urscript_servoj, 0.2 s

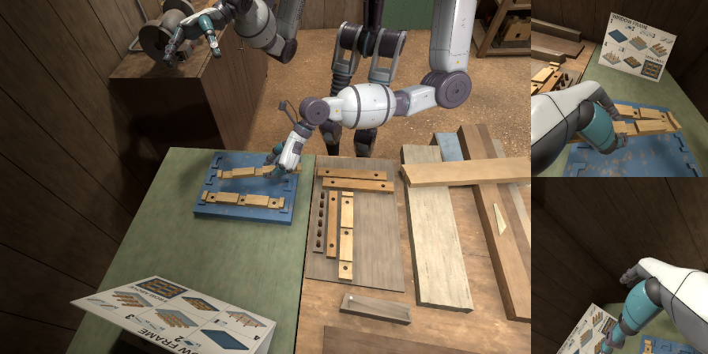R joints 18 14 3 136 2 -70 92, 650 -262 483, 80 50 -33, 53 -85 -1, 119, tips 21 -14 152, 30 130 154, 6 130 154. L joints 30 20 -46 101 -1 -59 106, 672 -49 116, 30 -64 -71, -81 -56 16, 11, tips 21 -35 153, 23 -78 155, 9 -55 79. Torso joints 552. Camera 1134 376 892, -44 -42 -79, -55 82 -13
servoj([0.3146, 0.2478, 0.0575, 2.3735, 0.0403, -1.2144, 1.5970]) # right
rq_move(0) # right
set_thumb([0.021, -0.014, 0.152]) # right
set_index([0.030, 0.130, 0.154]) # right
set_middle([0.006, 0.130, 0.154]) # right
servoj([0.5154, 0.3498, -0.7973, 1.7606, -0.0249, -1.0351, 1.8529]) # left
rq_move(232) # left
set_thumb([0.021, -0.035, 0.153]) # left
set_index([0.023, -0.078, 0.155]) # left
set_middle([0.009, -0.055, 0.079]) # left
set_torso([0.552])

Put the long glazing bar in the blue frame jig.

servoj([0.3140, 0.2486, 0.0586, 2.3735, 0.0432, -1.2134, 1.5968]) # right
set_middle([0.006, 0.130, 0.155]) # right
servoj([0.6076, 0.3448, -0.8535, 1.6489, 0.1487, -0.9119, 1.7270]) # left
rq_move(255) # left
set_thumb([0.023, -0.051, 0.149]) # left
set_index([0.026, -0.063, 0.150]) # left
